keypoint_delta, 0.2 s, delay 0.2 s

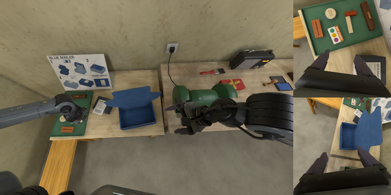R 119 460 102, -52 85 9, -38 -32 87, 94. L -446 706 182, -36 92 18, 43 -1 90, 78. Base. Camera 829, 0 91 42, 100 0 0

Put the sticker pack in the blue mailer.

R500500500 L416520526457502471530500453 B500500500
